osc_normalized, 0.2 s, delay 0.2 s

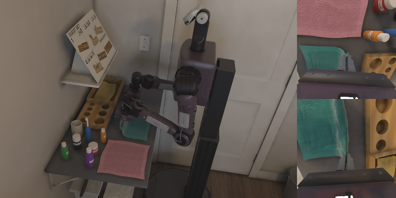R 421 -106 79, 18 5 -98, 98 3 18, 4. L 408 114 78, 18 -3 -98, 98 4 18, 4. Base. Camera 73 1323 1160, 13 -81 -57, -98 -20 7

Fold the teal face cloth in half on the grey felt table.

[-0.083, -0.005, 0.003, -0.002, -0.021, -0.002, 0.97, -0.085, 0.000, 0.003, 0.001, -0.013, -0.001, 0.97, 0.000, 0.000, 0.000]
